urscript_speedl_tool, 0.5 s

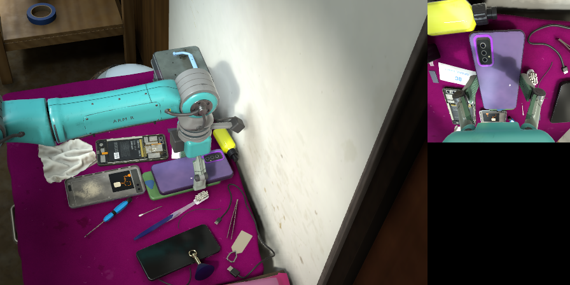R 20 1026 809, 1 100 0, 35 0 -94, 79. Camera 1044, 5 75 65, 100 -7 0

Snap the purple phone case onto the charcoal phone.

speedl(in_tool([-0.004, 0.001, 0.022, 0.00, 0.00, 0.00]), a=5)
rq_move(77)
